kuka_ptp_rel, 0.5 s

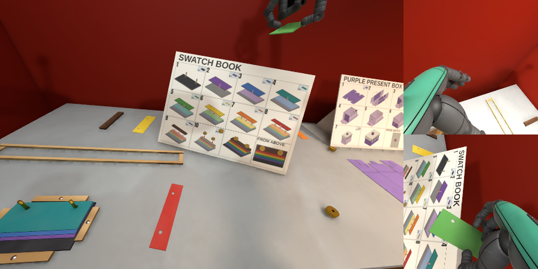R joints 157 46 -88 60 97 -106 -18, 573 -353 352, -3 -27 -96, 86 48 -16, 25, tips 16 19 107, 17 74 107, 6 45 63, -10 42 55, -22 42 50. L joints 108 124 -15 134 112 -88 109, 340 349 333, 72 -40 -57, -43 -90 9, 96, tips 15 12 123, 21 -106 124, 4 -106 125, -13 -107 122, -28 -104 102. Torso joints 76. Base. Head -20 14. Camera 258 -32 306, 75 -33 -57, -32 -94 13

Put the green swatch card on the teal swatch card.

R: PTP_REL {A1 -3.04, A2 -0.85, A3 0.01, A4 21.10, A5 1.31, A6 9.68, A7 34.72}
R: GRIP(10.2)
L: PTP_REL {A1 -0.06, A2 -0.05, A3 0.07, A4 -0.08, A5 -0.02, A6 -0.03, A7 0.00}
